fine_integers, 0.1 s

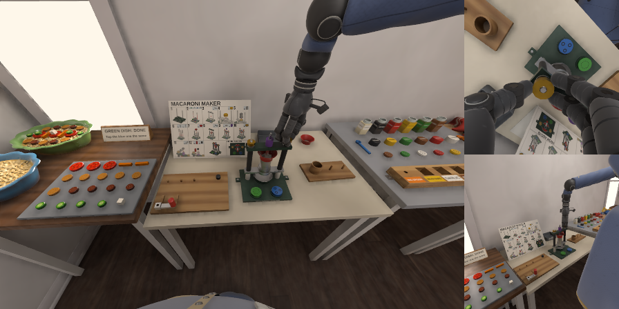R 640 -138 242, 1 0 -100, -74 67 0, 22, tips 0 -23 177, 15 22 178, -15 21 178. Head 8 42. Camera 138 7 587, 74 11 -67, 14 -99 0
64046,-13821,24159,-12748,28642,26,2238,0,-2323,17706,1517,2202,17839,-1517,2127,17837,1386,7300

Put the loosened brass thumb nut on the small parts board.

64029,-13747,24226,-16729,26522,62,541,0,-1323,17306,1517,1502,17539,-1517,1527,17537,1377,7300
